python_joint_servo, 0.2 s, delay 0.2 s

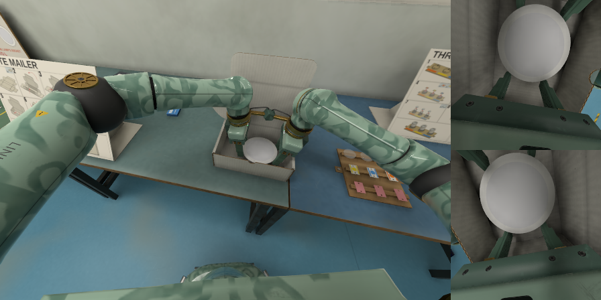R joints 62 45 -54 111 109 -118 24, 483 -202 34, 4 14 -99, 95 -32 -1, 59. L joints 102 -3 -106 68 125 -80 -18, 522 -86 38, -4 -16 -99, -95 33 -1, 59. Torso joints 243. Base. Camera 182 -5 469, 60 -4 -80, -6 -100 0
right.servo_j([1.085, 0.790, -0.944, 1.944, 1.896, -2.055, 0.411])
right.gripper.move(0.059)
left.servo_j([1.779, -0.048, -1.842, 1.178, 2.175, -1.404, -0.322])
left.gripper.move(0.059)
torso.move(0.243)
base.move(0.000, 0.000, 0.000)

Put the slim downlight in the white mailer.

right.servo_j([1.045, 0.777, -0.936, 1.929, 1.831, -2.013, 0.386])
right.gripper.move(0.088)
left.servo_j([1.746, -0.056, -1.849, 1.166, 2.156, -1.370, -0.356])
left.gripper.move(0.088)
